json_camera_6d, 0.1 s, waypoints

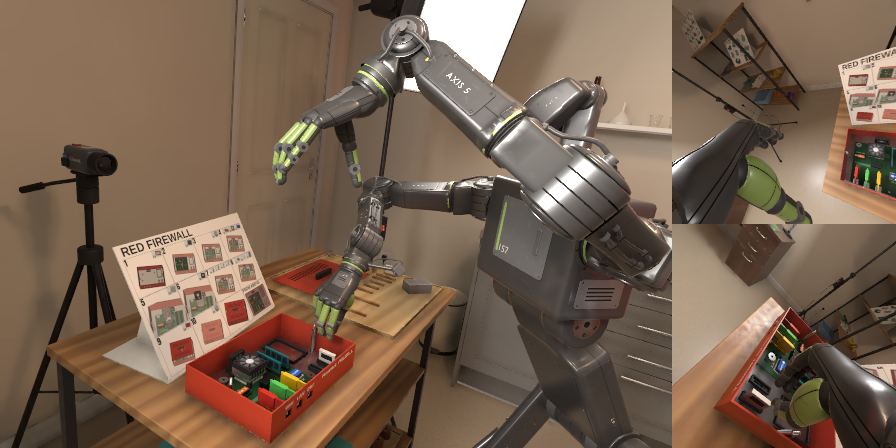R -11 244 943, -24 94 25, -48 11 -87, 14, tips 14 32 124, 21 60 125, 5 61 126, -10 40 62, -22 39 56. L -24 -70 619, -11 96 25, 97 4 25, 96, tips 15 12 123, 21 -106 124, 4 -106 125, -13 -107 122, -28 -104 102. Base. Camera 568, 11 -96 -25
{"right": {"position": [-0.011, 0.244, 0.943], "rotation": [0.845, 0.328, -0.424, -0.479, 0.107, -0.872], "gripper": 0.014, "thumb": [0.014, 0.032, 0.124], "index": [0.021, 0.060, 0.125], "middle": [0.005, 0.061, 0.126], "ring": [-0.010, 0.040, 0.062], "little": [-0.022, 0.039, 0.056]}, "left": {"position": [-0.024, -0.070, 0.619], "rotation": [-0.233, -0.268, 0.935, 0.967, 0.040, 0.253], "gripper": 0.096, "thumb": [0.015, 0.012, 0.123], "index": [0.021, -0.106, 0.124], "middle": [0.004, -0.106, 0.125], "ring": [-0.013, -0.107, 0.122], "little": [-0.028, -0.104, 0.102]}, "base": [0.000, 0.000, 0.000]}

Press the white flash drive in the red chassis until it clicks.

{"right": {"position": [-0.016, 0.258, 0.941], "rotation": [0.842, 0.331, -0.425, -0.482, 0.112, -0.869], "gripper": 0.014, "thumb": [0.014, 0.031, 0.124], "index": [0.023, 0.061, 0.126], "middle": [0.005, 0.062, 0.126], "ring": [-0.010, 0.040, 0.065], "little": [-0.021, 0.039, 0.058]}, "left": {"position": [-0.023, -0.071, 0.619], "rotation": [-0.233, -0.268, 0.935, 0.967, 0.042, 0.253], "gripper": 0.096, "thumb": [0.015, 0.012, 0.123], "index": [0.021, -0.106, 0.124], "middle": [0.004, -0.106, 0.125], "ring": [-0.013, -0.107, 0.122], "little": [-0.028, -0.104, 0.102]}, "base": [0.000, 0.000, 0.000]}
